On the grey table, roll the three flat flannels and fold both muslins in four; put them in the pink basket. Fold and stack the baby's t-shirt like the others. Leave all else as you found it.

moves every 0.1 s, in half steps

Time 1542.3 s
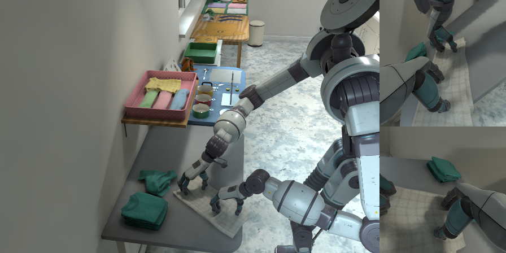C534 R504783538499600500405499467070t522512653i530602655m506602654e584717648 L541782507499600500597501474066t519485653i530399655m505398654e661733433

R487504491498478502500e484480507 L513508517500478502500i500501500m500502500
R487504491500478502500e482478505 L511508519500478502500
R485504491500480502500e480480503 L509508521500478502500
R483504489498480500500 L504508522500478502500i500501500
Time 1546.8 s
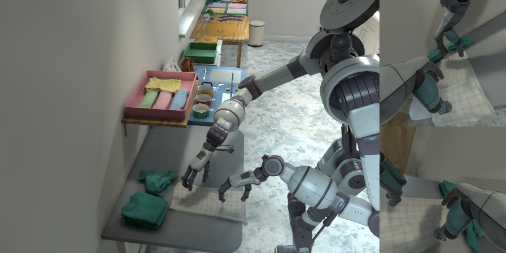C534 R509769534488598486425482437078t521509653i530607655m505608654e586710662 L548770514479598500598521506077t521491653i530393655m505393654e682739454

R559490512491514513500t500499500e568546525 L526494474503516516500
R561494512491514513500 L526496474503516516500
R561496510493514515500 L524498474503516516500e544444443
R561496510493514515500 L524496474503516516500e542444447
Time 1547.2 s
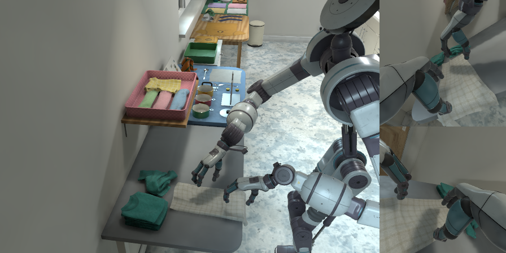C534 R520767536478596482421471446080t521508653i530608655m506608654e601719666 L553769509468595505595532496079t521492653i530392655m505392654e691729441

R561496510493514513500 L526496472503514516500e543444453
R563498508491514513500 L528498474503514516500e543446461
R561494510491514515500 L526496474503516516500e542446467
R563496508493512513500 L524498474503516516500
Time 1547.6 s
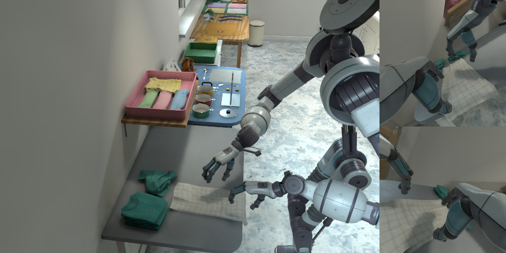C534 R532765538467592478419461456080t521508653i530608655m506608654e618729668 L558768504459591510590542487079t521492653i530392655m505392654e700717432

R561496508493514513500 L524498474503516516500
R562502504491514513500 L524504476501516514500
R562506502493514515500t500498500i500502500m500502500e594536490 L525504478501514514500t500501500i500499500m500499500
R560506496495512516500i500503500e587532484 L523504482503512514500t500503500i500497500m500497500
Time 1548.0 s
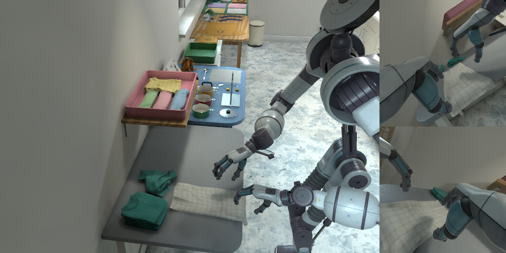C534 R544764540457587476419451466081t521507653i530608655m506609654e636736667 L562767500451586517583551477080t521492653i530392655m505392654e708709429

R560512492497512516500e587532476 L521508485505508514500
R559518488499512514500e588532468 L519512487503506514500
R559520484499512514500e586530464 L519512491503506514500
R557520482499512516500e582526462 L520512493503506512500
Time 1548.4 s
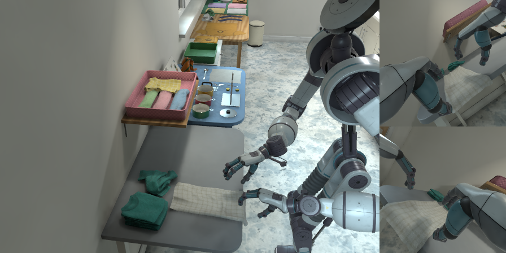C534 R555766538447582479422443474084t521506653i530611655m505610654e653742662 L566769497444580521576560475085t521495653i530389655m505389654e716707436

R557520482499514516500e580522462 L520512493505506512500
R557520482499514516500e576518463 L520512493505506512500
R557522482497512514500 L520514493503506512500
R557522482497512514500 L520514493503506512500
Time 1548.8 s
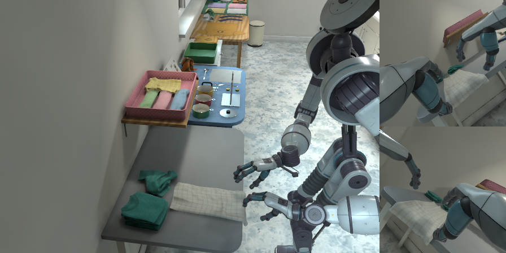C534 R566770534436575483427434482084t521506653i530611655m505610654e668746655 L570771496439574526569567473085t521495653i530389655m505389654e722708443

R555520482499512516500 L519512491503506512500
R557522480499512516500 L520514493505506512500
R553520482499512514500e536506471 L518514493505506512500
R535512490e519504483 L510508495503504508500
